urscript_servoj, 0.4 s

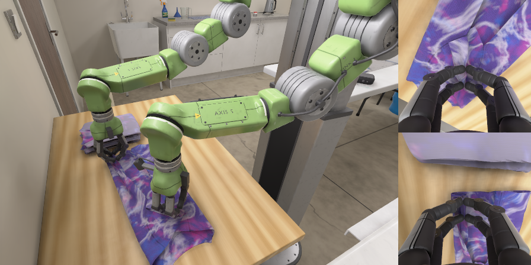R joints -12 7 45 32 149 102 -34, 549 -95 30, 0 0 -100, -97 -25 0, 0, tips 18 -9 144, 18 5 143, -18 7 144, -18 -9 144. L joints -4 -34 66 59 35 -109 88, 409 173 37, 0 0 -100, -66 -75 0, 0, tips 18 9 144, 18 -6 143, -18 -8 143, -18 8 143. Torso joints 802. Base. Camera 465 533 518, -28 -78 -57, -94 33 1
servoj([-0.2143, 0.1305, 0.7868, 0.5564, 2.5930, 1.7726, -0.5884]) # right
rq_move(255) # right
set_thumb([0.018, -0.009, 0.144]) # right
set_index([0.018, 0.005, 0.143]) # right
set_middle([-0.018, 0.007, 0.144]) # right
set_ring([-0.018, -0.009, 0.144]) # right
servoj([-0.0768, -0.6016, 1.1466, 1.0257, 0.6127, -1.9064, 1.5435]) # left
rq_move(255) # left
set_thumb([0.018, 0.009, 0.144]) # left
set_index([0.018, -0.006, 0.143]) # left
set_middle([-0.018, -0.008, 0.143]) # left
set_ring([-0.018, 0.008, 0.143]) # left
set_torso([0.802])
set_base([0.000, 0.000, 0.0000])

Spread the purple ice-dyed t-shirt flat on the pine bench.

servoj([-0.2155, 0.1283, 0.7876, 0.5578, 2.5926, 1.7726, -0.5874]) # right
set_thumb([0.018, 0.014, 0.131]) # right
set_index([0.018, -0.023, 0.125]) # right
set_middle([-0.018, -0.024, 0.123]) # right
set_ring([-0.018, 0.023, 0.124]) # right
servoj([-0.0763, -0.6076, 1.1457, 1.0280, 0.6105, -1.9015, 1.5493]) # left
set_thumb([0.018, -0.012, 0.132]) # left
set_index([0.018, 0.021, 0.125]) # left
set_middle([-0.018, 0.022, 0.125]) # left
set_ring([-0.018, -0.022, 0.125]) # left
set_base([0.000, 0.000, 0.0002])
